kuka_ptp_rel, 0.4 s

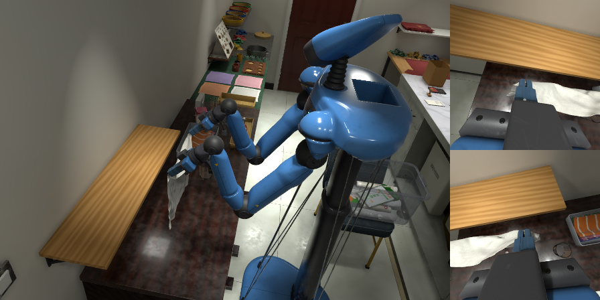R joints -24 32 125 -18 -112 10, 590 -63 393, 71 0 -70, 0 -100 0, 2. L joints 6 29 131 5 -115 -2, 590 249 393, 71 0 -70, 0 -100 0, 2. Torso joints 789. Base. Camera 257 1257 1247, 11 -81 -57, -98 -18 7

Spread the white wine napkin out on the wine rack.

R: GRIP(4.6)
L: GRIP(4.1)
